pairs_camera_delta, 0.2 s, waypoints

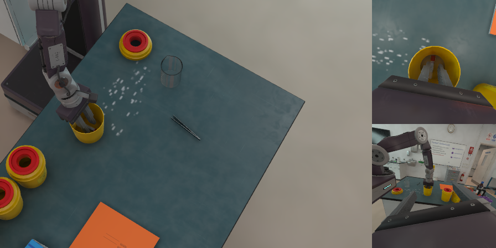R -743 -323 1587, 85 53 -5, -42 60 -68, 110. L -304 2 1785, 18 52 83, -51 78 -37, 23. Camera 1710, 7 -39 -92

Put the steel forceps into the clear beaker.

R: position x=+0 y=+0 z=+0 rotation rx=-0.1 ry=+0.0 rz=+0.0 | L: position x=+2 y=-11 z=-26 rotation rx=-0.3 ry=+0.4 rz=-0.4
